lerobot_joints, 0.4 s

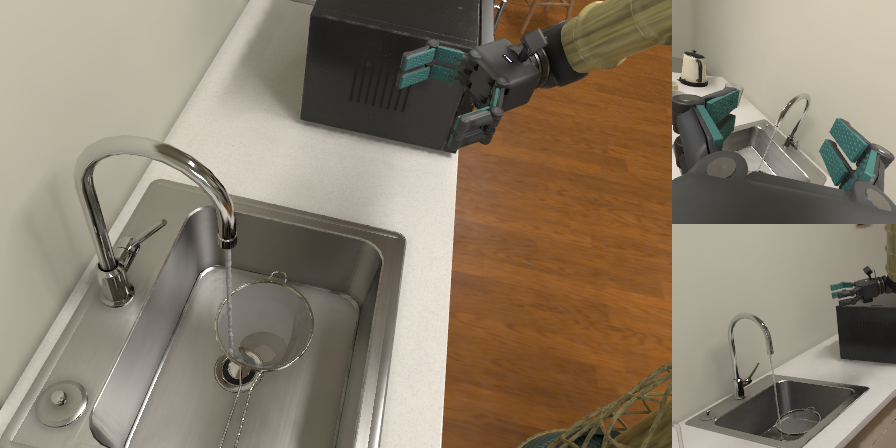R joints 151 1 -73 139 -58 95 -146, 479 -606 1308, 99 -9 -9, -8 -99 8, 108. Torso joints 689. Camera 941 -231 1719, -45 -48 -75, -82 56 13
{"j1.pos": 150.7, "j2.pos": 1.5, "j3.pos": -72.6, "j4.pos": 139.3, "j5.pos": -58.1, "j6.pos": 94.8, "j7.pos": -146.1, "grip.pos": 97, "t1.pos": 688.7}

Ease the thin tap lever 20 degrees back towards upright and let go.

{"j1.pos": 141.7, "j2.pos": 2.3, "j3.pos": -71.7, "j4.pos": 130.6, "j5.pos": -60.4, "j6.pos": 88.2, "j7.pos": -146.3, "grip.pos": 77, "t1.pos": 688.7}
